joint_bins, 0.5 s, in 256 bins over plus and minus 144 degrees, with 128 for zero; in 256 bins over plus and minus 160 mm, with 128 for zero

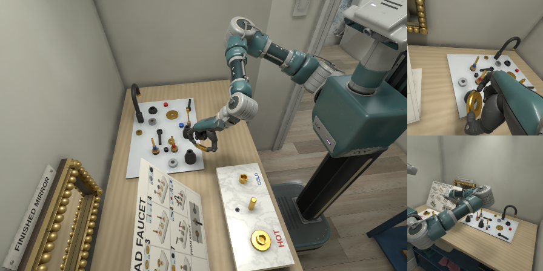R joints 114 28 -109 117 66 -86 134, 529 -18 135, 18 21 -96, 78 -62 1, 30, tips 15 17 111, 15 77 111, 6 45 63, -10 43 56, -22 42 51. Torso joints 578. Base. Camera 566 456 717, -7 -67 -74, -99 12 -2

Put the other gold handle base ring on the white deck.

129 123 132 139 128 129 129 40 129 128 128 128 128 128 128 128 128 128 128 128 128 128 128 128 128 128 128
